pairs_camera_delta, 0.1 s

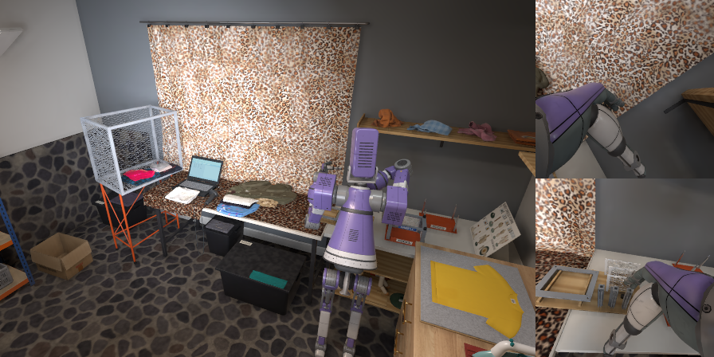R 565 175 2127, -28 74 61, 65 -33 69, 96, tips 15 -12 123, 24 105 124, 6 106 125, -10 40 67. L 472 -91 2234, 91 -16 38, 41 40 -82, 96, tips 15 12 123, 21 -106 124, 4 -106 125, -13 -107 122. Base. Camera 1340, 1 -90 -43

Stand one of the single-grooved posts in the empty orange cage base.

R: position x=-1 y=+0 z=+0 rotation rx=+0.1 ry=+0.0 rz=+0.0 thumb thumb_x=+0 thumb_y=+0 thumb_z=+0 index index_x=-1 index_y=+0 index_z=+0 middle middle_x=+0 middle_y=+0 middle_z=+0 ring ring_x=+0 ring_y=+0 ring_z=+0 | L: position x=-1 y=+0 z=-1 rotation rx=+0.1 ry=+0.0 rz=-0.1 | base forward=+17 left=-13 turn_left=+1.7
